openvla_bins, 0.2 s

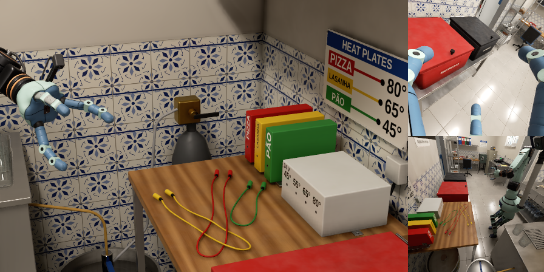R -235 -9 1160, 74 49 -45, -65 37 -67, 128, tips 0 -72 147, 62 36 147, -62 36 147. Base. Camera 817, 0 -93 -37

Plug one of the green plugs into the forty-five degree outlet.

129 128 128 128 128 128 203 128 132 128 122 125 128 134 125 128 128 128 128
